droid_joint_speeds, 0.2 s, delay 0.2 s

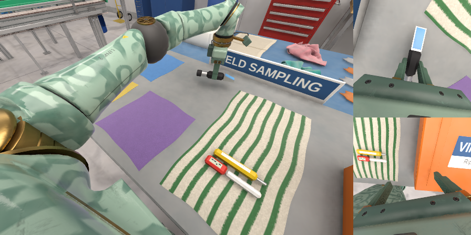R joints 122 47 -68 124 -116 143 8, 381 -191 213, 0 0 -100, 34 -94 0, 110. L joints 110 21 -95 37 -120 111 94, 700 267 58, 1 -1 -100, -92 -39 0, 28. Torso joints 200. Base. Head 40 49. Camera 190 50 380, 50 43 -75, 65 -76 0

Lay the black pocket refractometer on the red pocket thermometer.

[0.00, 0.00, 0.00, 0.00, 0.00, 0.00, 0.00, 0.00, 0.11, 0.34, 0.06, 1.04, -0.03, 0.07, 0.49, 0.83, 0.000, 0.000, 0.000, 0.00, 0.00, 0.00]
